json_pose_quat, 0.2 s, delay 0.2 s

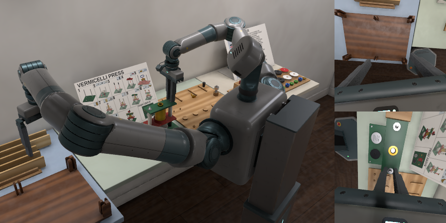R 535 -181 183, 0 0 -100, 98 -22 0, 20. L 501 520 340, 0 0 -100, 0 -100 0, 128. Base. Camera -373 969 1080, 52 -65 -56, -77 -64 3
{"right": {"position": [0.535, -0.181, 0.183], "rotation": [0.000, 0.781, 0.625, -0.002], "gripper": 0.020}, "left": {"position": [0.501, 0.520, 0.340], "rotation": [0.001, 1.000, 0.000, -0.001], "gripper": 0.128}, "base": [0.000, 0.000, 0.000]}

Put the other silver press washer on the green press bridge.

{"right": {"position": [0.535, -0.181, 0.175], "rotation": [0.000, 0.781, 0.625, -0.001], "gripper": 0.014}, "left": {"position": [0.501, 0.520, 0.341], "rotation": [0.000, 1.000, 0.000, -0.001]}}
